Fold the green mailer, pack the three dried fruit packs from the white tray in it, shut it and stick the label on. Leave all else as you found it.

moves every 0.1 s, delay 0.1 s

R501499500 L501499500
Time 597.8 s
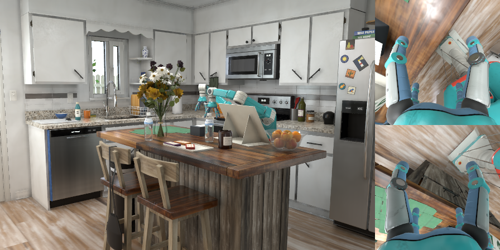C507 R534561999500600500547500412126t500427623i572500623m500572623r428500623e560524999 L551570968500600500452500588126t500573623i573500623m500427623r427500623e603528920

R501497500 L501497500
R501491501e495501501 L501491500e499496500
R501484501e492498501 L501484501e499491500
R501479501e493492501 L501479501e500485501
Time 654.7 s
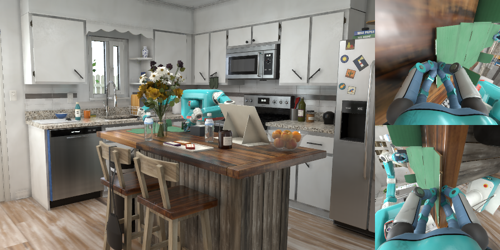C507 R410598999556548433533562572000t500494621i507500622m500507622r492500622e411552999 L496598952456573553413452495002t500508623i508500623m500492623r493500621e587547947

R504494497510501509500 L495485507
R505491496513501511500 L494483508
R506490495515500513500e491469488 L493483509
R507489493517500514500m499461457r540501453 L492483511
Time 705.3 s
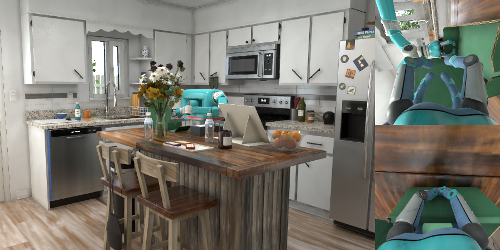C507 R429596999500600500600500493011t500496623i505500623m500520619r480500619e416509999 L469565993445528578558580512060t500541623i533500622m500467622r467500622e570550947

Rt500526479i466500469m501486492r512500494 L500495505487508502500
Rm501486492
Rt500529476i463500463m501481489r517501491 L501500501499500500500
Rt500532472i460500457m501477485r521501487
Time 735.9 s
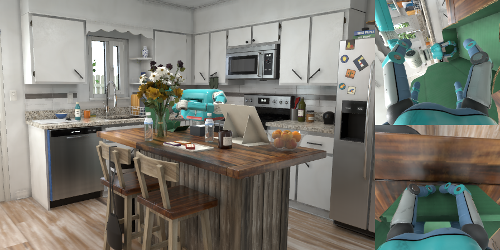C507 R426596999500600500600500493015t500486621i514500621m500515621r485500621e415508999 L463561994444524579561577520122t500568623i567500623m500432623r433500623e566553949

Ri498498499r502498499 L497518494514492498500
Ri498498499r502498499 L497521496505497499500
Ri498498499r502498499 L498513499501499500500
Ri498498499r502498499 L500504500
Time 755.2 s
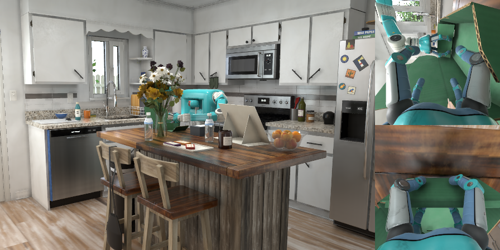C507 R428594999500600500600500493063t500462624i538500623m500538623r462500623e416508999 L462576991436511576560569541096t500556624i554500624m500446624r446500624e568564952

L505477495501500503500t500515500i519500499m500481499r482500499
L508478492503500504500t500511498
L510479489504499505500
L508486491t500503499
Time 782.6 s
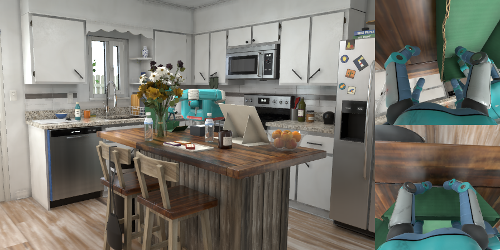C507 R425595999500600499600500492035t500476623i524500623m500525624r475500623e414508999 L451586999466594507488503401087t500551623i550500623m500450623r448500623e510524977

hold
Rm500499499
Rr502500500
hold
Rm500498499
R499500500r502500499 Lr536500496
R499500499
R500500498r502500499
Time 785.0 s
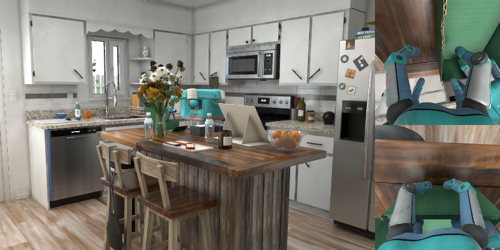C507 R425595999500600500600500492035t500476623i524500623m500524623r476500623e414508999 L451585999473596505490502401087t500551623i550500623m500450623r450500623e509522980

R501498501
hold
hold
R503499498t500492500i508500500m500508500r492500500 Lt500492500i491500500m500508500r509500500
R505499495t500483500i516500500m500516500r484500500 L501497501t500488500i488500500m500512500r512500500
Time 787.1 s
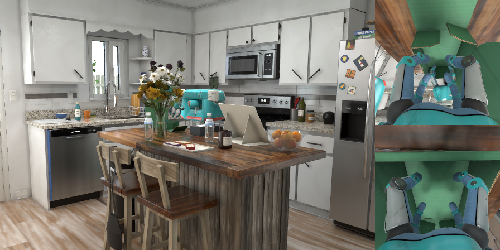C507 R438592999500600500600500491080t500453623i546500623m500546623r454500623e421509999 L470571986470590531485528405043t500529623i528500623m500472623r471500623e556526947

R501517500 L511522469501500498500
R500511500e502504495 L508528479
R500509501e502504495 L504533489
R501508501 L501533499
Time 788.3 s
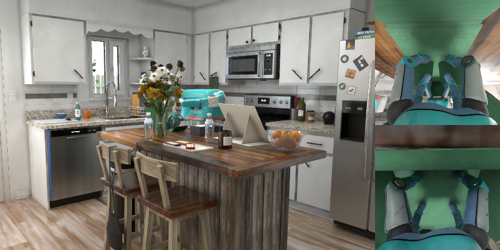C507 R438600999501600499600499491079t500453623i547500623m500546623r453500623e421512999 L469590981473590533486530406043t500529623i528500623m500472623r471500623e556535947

L527480465505500504500
L527478464506500505500
Rr499500501 L527479463508500506500
L525485465509500507500
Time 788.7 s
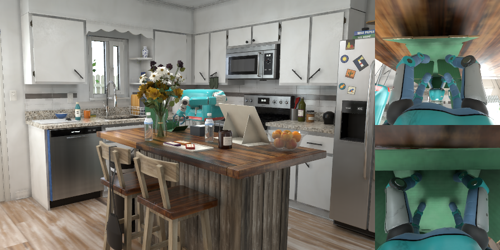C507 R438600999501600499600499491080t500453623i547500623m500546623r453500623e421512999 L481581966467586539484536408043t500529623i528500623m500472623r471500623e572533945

Rm500503501 L517506476511500509500
L508524489512500510500
L502521497508500507500
hold
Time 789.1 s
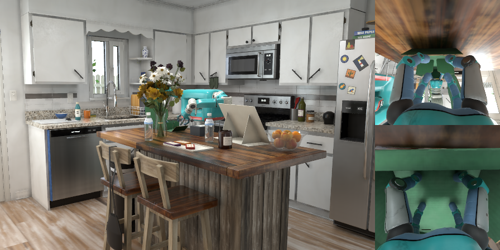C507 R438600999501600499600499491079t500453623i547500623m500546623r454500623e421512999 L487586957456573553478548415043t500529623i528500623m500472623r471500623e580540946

Ri501500500
hold
Rm500504501r499500500 L500501501t500495500i496500500m500503500r505500500
L499507504502499501500t500494500i495500500m500504500
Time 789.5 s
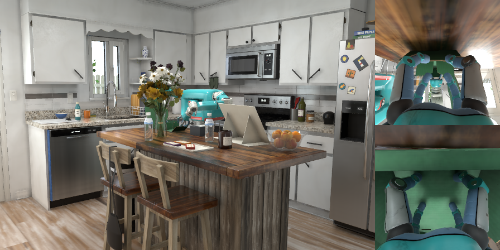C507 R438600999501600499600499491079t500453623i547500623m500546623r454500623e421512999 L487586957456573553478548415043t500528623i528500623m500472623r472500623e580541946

L498514508504498503500i495500500r505500500
L495516511t500494500i495500500m500504500r506500500
L493513511501500501500t500494500i495500500m500504500r505500500
L495507507i495500500m500504500r506500500
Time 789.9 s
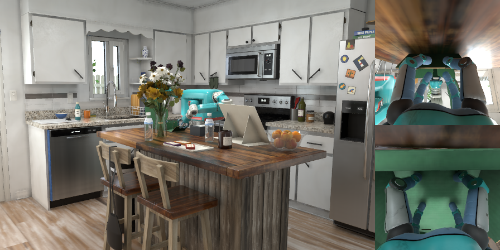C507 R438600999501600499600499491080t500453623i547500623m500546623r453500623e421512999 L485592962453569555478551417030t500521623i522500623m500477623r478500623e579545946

Ri501500501m500505501 Lt500494500i495500500m500504500r506500500
Lt500494500i495500500m500504500r506500500
Lt500494500i495500500m500504501r506500500
Lt500494500i494500500m500504501r506500500
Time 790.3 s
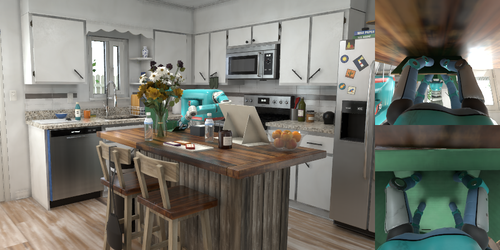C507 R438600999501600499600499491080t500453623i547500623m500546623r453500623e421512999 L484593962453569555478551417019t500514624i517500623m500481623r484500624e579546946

Lt500494500i494500500m500505500r506500500
Lt500494500i494500500m500506500r506500500
Lt500494499i494500499m500506499r506500499
Ri501500500m500506501 Lt500499499i494500499m500506499r502500499
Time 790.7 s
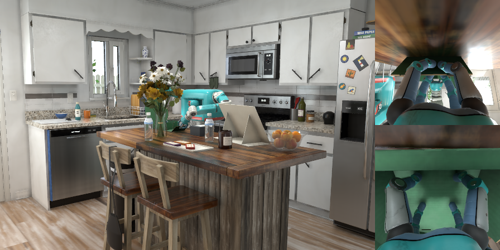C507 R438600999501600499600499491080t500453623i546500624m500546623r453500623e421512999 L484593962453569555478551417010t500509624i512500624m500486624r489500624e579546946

Li494500500m500506500
Li497500500m500505500
L500498501t500490495i490500494m500509495r513500493
Ri502500500 L499493502498500498500t500477486i473500478m500526480r531500478
Rm500506500r499500499 L497488503496500497500t500468474i462500459m500537461r541500460
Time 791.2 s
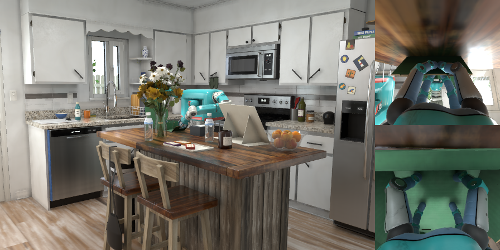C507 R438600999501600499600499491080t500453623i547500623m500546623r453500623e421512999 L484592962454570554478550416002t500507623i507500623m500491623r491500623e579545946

L496483506494500495500t500468471i461500455m500538457r541500455
Rm500506500 L494480508492500493500m500538459
L492479510489500491500t500470472r540500456
Ri501500500r500500501 L491480511488500490500
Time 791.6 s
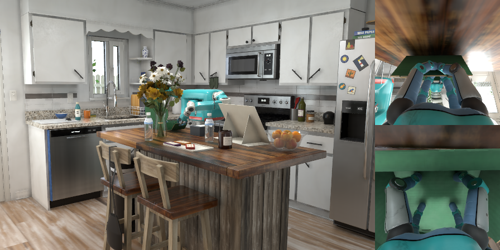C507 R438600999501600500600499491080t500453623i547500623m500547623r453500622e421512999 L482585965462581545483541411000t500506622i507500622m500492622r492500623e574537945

Rr501500501 L492483510489500490500
R501504501m500506501 L494487509491500492500
L494490508492500494500
L495491508493500494500
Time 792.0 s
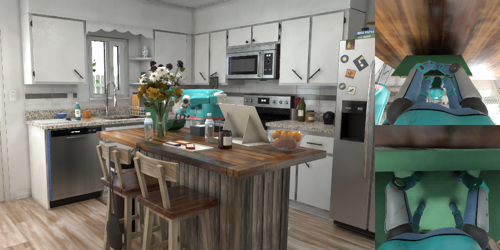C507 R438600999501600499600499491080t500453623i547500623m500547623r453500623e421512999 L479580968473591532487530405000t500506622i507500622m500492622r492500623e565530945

L494491508493500494500
L494492509493500494500
Rr501500500 L494492509492500494500
L494492509492500493500
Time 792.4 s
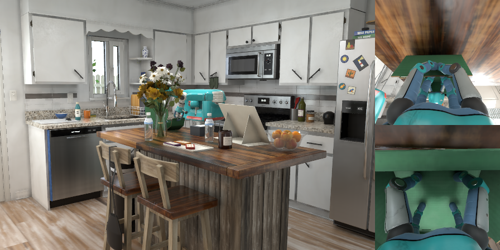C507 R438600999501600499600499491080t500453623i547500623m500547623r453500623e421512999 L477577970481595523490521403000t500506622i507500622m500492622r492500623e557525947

L493492509493500494500
L493493509493500494500
L493494510493500494500
Rr502500500 L493494510493499494500
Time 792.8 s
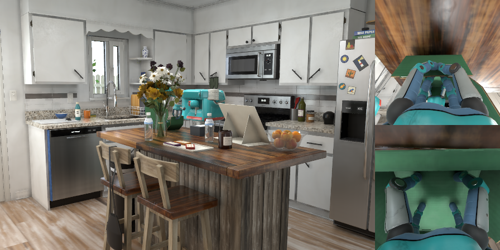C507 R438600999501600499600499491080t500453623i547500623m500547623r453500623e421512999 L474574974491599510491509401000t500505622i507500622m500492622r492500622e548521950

L493495510493499494500
L493496510493500494500
Ri499500500 L493496510492500494500
L493496510493500494500
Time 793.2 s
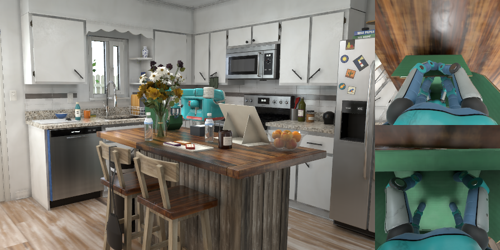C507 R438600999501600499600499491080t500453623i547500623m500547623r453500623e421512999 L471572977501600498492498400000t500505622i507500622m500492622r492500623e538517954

L496498507496500496500t500471474i461501455m500538458r540501457
hold
hold
L505502496506500505500t500476481i467501468m500532470r534501470
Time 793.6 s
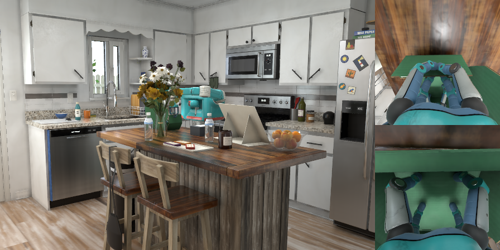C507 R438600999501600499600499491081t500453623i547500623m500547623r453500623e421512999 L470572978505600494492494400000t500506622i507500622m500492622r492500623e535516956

L510505490511500510500t500491495i486500492m500513492r514500492
L514508485515500512500t500501500i501500500m500499500r499500500
Rr501500501 L515510484516500513500t500502500i502500500m500498500r498500500e546516481
Rm500505501 L514511484516500514500t500503500i503500500m500497500r497500500
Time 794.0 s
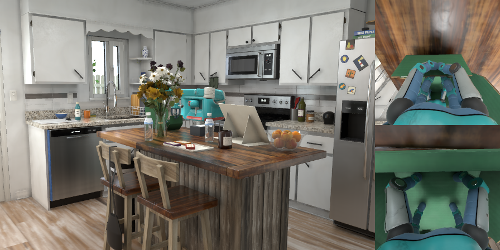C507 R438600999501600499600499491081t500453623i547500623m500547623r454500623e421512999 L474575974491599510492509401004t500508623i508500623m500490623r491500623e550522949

L513508484515500513500t500503499i504500499m500496499r497500499
L512495486511500509500t500513500i514500500m500487500r488500500
L510481487508500506500t500515499i514500500m500485500r486500499
Rm500504501 L511484482509500507500t500511500i510500501m500491501r490500500
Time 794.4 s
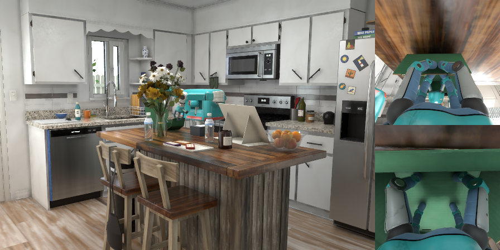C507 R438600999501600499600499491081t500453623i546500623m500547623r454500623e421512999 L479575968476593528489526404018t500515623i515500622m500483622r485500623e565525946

L513498476512500510500t500504500r496500500
L511513478514500512500t500500501m500501501
L506523484515500512500
L500530495514500512500m500501500
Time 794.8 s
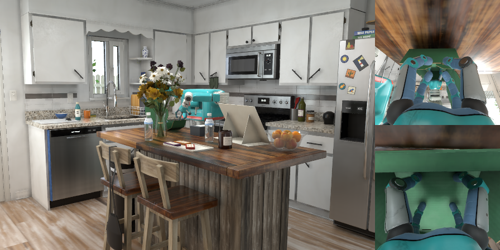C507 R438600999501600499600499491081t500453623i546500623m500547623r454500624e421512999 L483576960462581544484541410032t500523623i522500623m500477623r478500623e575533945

Rr500500499 L496530504512500510500
L496518505507500506500
L498505502
Rr499500500
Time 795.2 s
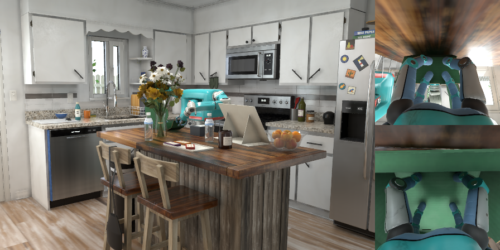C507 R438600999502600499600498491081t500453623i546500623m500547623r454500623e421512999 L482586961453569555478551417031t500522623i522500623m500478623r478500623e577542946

hold
Ri501500500 L500501501500500501500t500504500i504500500m500496500r495500500
Rm500503500 L496510505506500505500t500512500i513500500m500487500r487500500
L492517509512500509500t500520500i521500500m500479500r479500500
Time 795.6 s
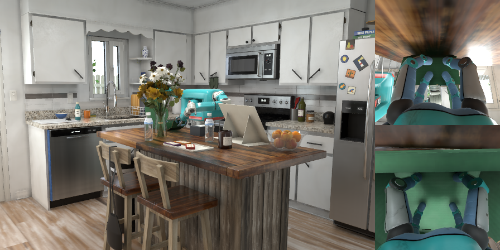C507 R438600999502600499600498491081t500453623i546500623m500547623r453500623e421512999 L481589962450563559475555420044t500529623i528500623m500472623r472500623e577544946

L488506514514501511500t500520500i521500500m500479500r479500501
Rm500503501 L484489519513500512500r482500500
L481480524511500510500r486500500
Ri501500501 L479480527508500507500t500503500r489500499
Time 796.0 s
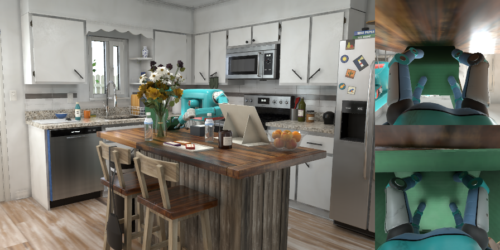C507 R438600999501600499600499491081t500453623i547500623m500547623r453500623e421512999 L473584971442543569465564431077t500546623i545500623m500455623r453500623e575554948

L476483529504500503500i502500500r492500499
L476487530m500499500
L481493524497500498500r501500500
Rr500500501 L487498517494500495500m500499500r505500501
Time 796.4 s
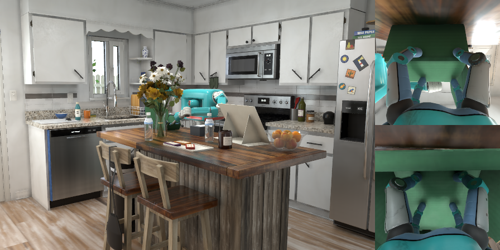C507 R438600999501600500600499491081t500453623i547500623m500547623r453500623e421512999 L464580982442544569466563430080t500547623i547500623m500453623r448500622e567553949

L491500512489500490500
L493501510484500487500
Rm500503501 L494501508481500484500r503500500
L495501507479500482500
